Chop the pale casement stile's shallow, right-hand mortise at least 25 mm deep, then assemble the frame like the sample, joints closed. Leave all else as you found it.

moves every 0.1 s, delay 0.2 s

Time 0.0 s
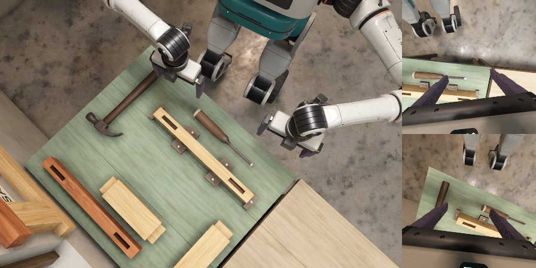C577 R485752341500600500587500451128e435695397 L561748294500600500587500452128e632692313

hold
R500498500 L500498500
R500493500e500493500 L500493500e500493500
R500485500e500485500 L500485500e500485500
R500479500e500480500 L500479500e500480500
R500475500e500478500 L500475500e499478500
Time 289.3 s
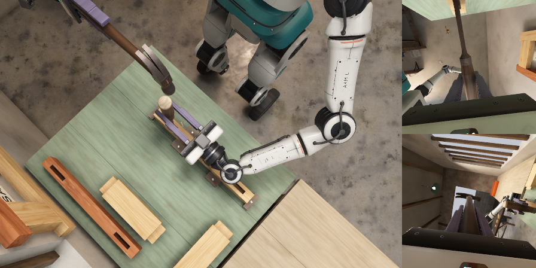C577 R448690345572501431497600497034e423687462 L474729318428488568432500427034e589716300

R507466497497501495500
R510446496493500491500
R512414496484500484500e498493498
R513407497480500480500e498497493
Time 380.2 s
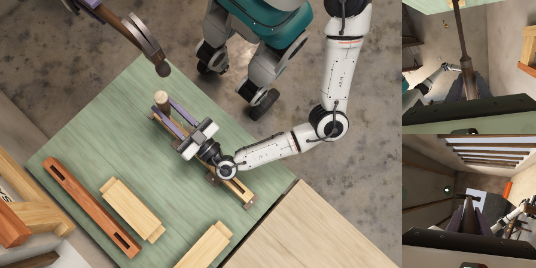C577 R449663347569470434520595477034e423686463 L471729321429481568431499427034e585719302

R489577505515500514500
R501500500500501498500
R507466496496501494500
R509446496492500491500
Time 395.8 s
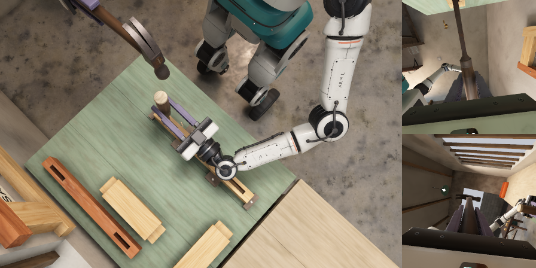C577 R449660347568467435522594475034e423687463 L471729321429482568431499427034e585719302

R481634506528500529500 L500506500
R488577505515500514500
R501500500499501497500
R507466497496501494500 L501506499
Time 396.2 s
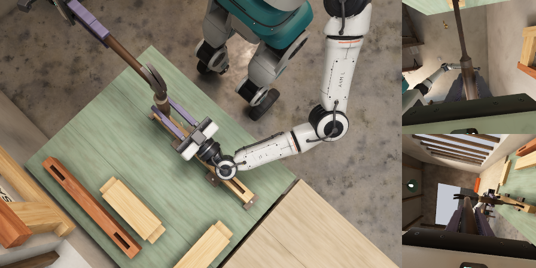C577 R443695348573503431495600499039e423685464 L471729321429482568431499427034e585719302

R509446496493500492500
R512414496485500486500e498492498
R512407497481500481500e498497494
R505451499489499489500e499501495
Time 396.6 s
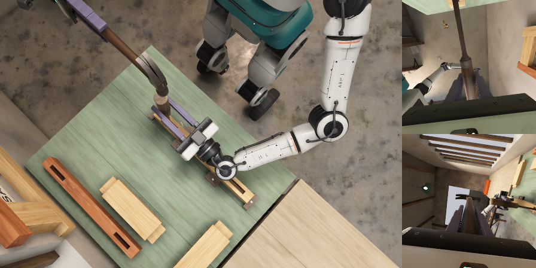C577 R446679347571487431507599489034e423687465 L471729321429482568431499427034e585719302

R496518501503499502500e500502499
R485596502519500519500
R480636506527501528500
R489578505515501514500
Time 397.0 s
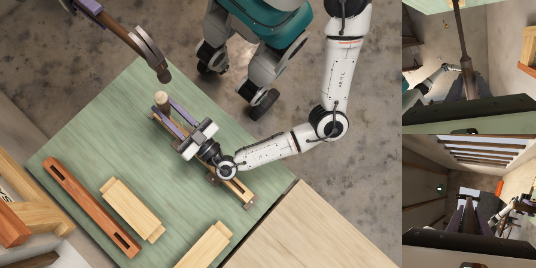C577 R447671347571482432511598486034e423685464 L471729321429482568431499427034e585719302

R500499500501501499500 L501505500
R502452495501500498500
R499430495502500498500 L501506499
R499441498499500497500e496479498
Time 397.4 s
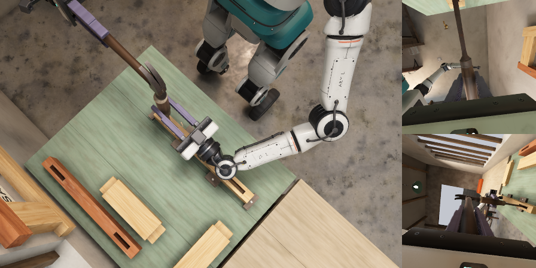C577 R444692348572500431499600498034e423687464 L471729321429482568431499427034e585718302

Re498489499 L501505500
R499496499
R499495499 L500506499
L501506500
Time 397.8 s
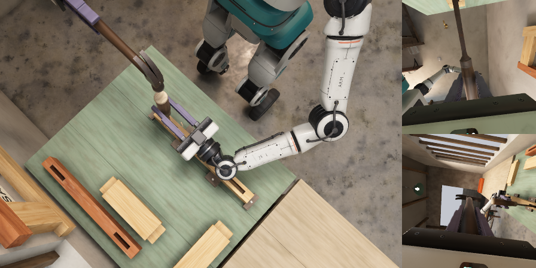C577 R443675347572502431499600502034e422679464 L471729321429482568431499427034e585719302

R502492499494500495500
R511465496482500484500
R518443496473500475500
R510471499
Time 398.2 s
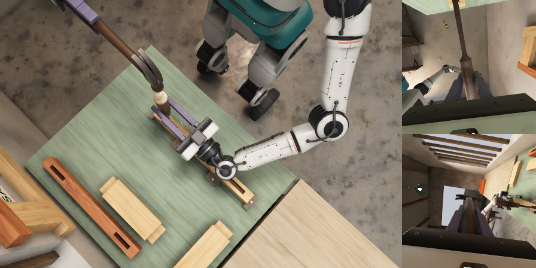C577 R446668346571488431508599490034e422681464 L471729321429482568431499427034e585719302

R498524501502499502500
R487595503520500521500
R481634507527501528500
R489577505514500514500
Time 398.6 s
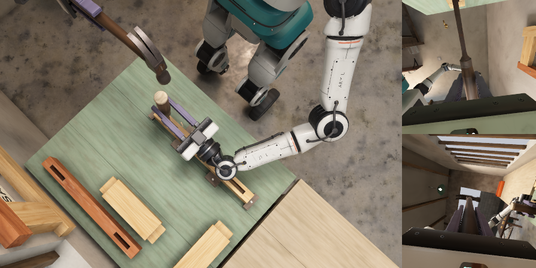C577 R447671346571482432511598485034e423686463 L471729321429482568431499427034e585719302

R501500500499500498500
R507466496497500495500
R509446496493500491500 L501507499
R512414496485500485500e498493498
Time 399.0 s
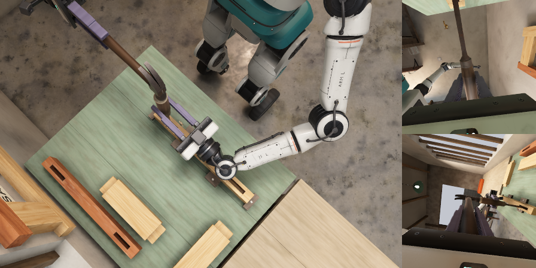C577 R444693347572497431500600496034e423688463 L471729321429482568431499427034e585719302

R511408497481500481500 L501506500
R505450499489499489500
R497518501503499502500
R486596502519500520500
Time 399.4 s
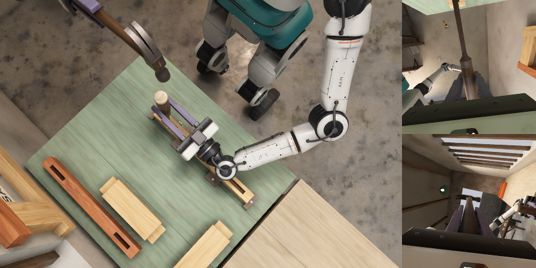C577 R449659346569470434519595477034e423686463 L471729321429482568431499427034e585719302

R480636506527501528500
R488578506515501514500
R500500501501500499500e500496502
R502452496501500497500
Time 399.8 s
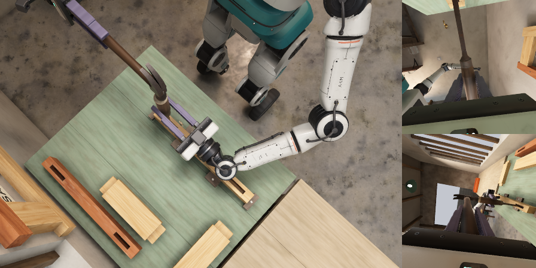C577 R443695348572504431494600500040e423685463 L471729321429482568431499427035e585719302

R500431495502500497500
R500442498499500498500
R500479500
hold
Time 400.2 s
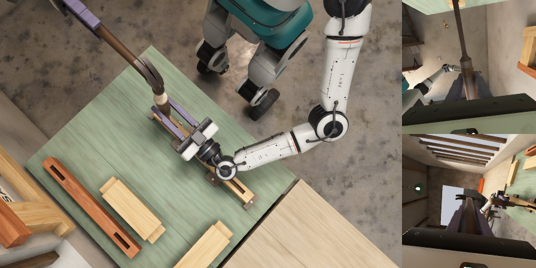C577 R443676347572500431499600500034e422682463 L471729320429482568431499427034e585718302

hold
R513463497482500483500
R521438496471500473500
R512467499481500483500
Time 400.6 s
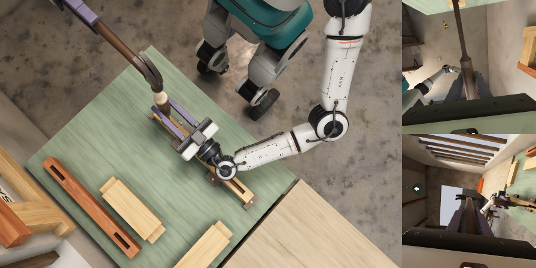C577 R444673346572499431500600499034e422679463 L471729320429482568431499427034e585718302

R498525501502500502500
R486595503520500521500e499489507
R481635507527501528500e499492504
R488578506514501514500e500500501
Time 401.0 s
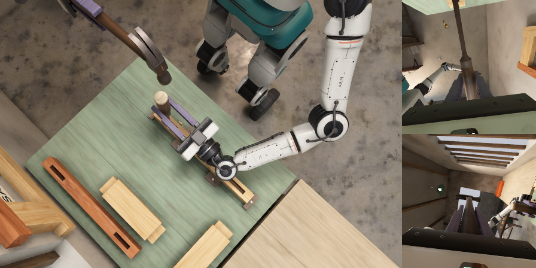C577 R447671346571482432511598486034e423687463 L471729320429482568431499427034e585719302

R501500501500500498500e501502502
R507466497497500495500e500497503
R510446496493500492500e499495501
R512414495484500484500e499499497
